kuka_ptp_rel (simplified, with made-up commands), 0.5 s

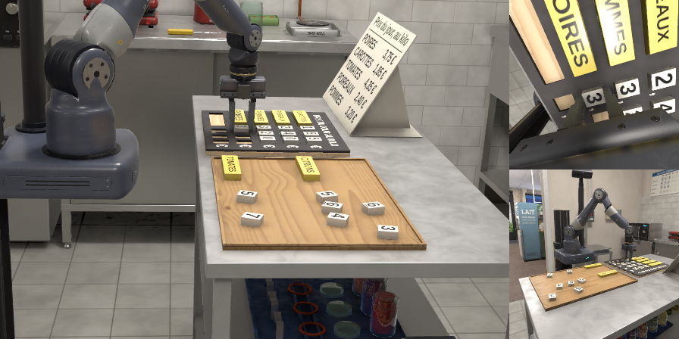R joints -41 46 85 0 48 -50, 420 310 32, 0 0 -100, 100 1 0, 35. Torso joints 534. Base. Camera 267 -1739 594, 9 95 -31, 100 -8 4

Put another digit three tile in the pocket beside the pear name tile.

PTP_REL {A1 0.00, A2 0.13, A3 -0.07, A4 -0.05, A5 0.02, A6 0.01}
GRIP(45.8)
